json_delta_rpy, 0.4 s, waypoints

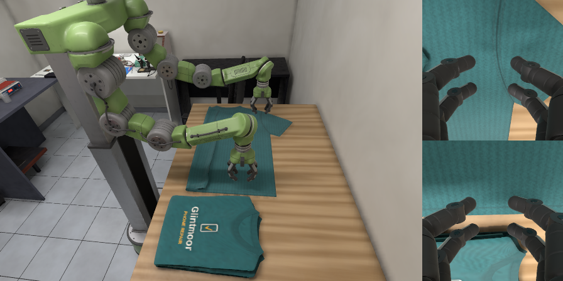R 531 -226 84, 0 0 -100, 100 -2 0, 35, tips 18 -26 146, 18 26 146, -18 26 146, -18 -26 147. L 632 260 84, 1 0 -100, 100 -2 1, 39, tips 19 28 147, 18 -28 147, -18 -27 147, -18 28 147. Base. Camera 522 -868 809, -13 76 -64, 99 11 -7

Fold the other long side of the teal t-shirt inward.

{"right": {"position": {"x": 4.6, "y": 0.5, "z": -2.8}, "rotation": {"roll": 0.0, "pitch": 0.3, "yaw": 0.0}, "thumb": {"thumb_x": 0.0, "thumb_y": -0.3, "thumb_z": 0.0}, "index": {"index_x": 0.0, "index_y": -0.5, "index_z": -0.2}, "middle": {"middle_x": 0.0, "middle_y": -0.3, "middle_z": -0.1}, "ring": {"ring_x": 0.0, "ring_y": -0.5, "ring_z": 0.0}}, "left": {"position": {"x": 4.9, "y": 0.4, "z": -3.9}, "rotation": {"roll": 0.0, "pitch": 0.3, "yaw": 0.0}, "thumb": {"thumb_x": 0.0, "thumb_y": 0.2, "thumb_z": 0.0}, "index": {"index_x": 0.0, "index_y": -0.3, "index_z": 0.1}, "middle": {"middle_x": 0.0, "middle_y": -0.3, "middle_z": 0.1}, "ring": {"ring_x": 0.0, "ring_y": 0.3, "ring_z": 0.0}}, "base": {"forward": 71.3, "left": 4.2, "turn_left": 0.0}}
